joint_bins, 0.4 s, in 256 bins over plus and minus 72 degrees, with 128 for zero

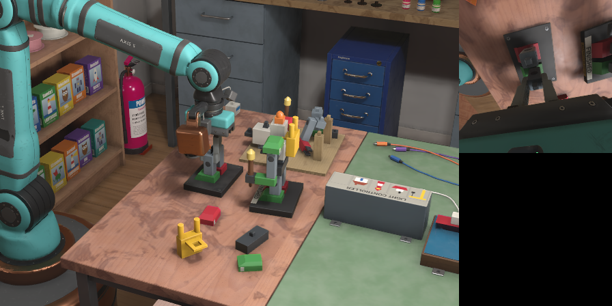R joints 22 -1 107 0 74 92, 597 -222 81, -1 0 -100, 91 -41 0, 25. Camera 607 -1789 937, 2 88 -48, 100 -3 0

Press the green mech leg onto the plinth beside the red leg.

128 128 127 128 129 128 0
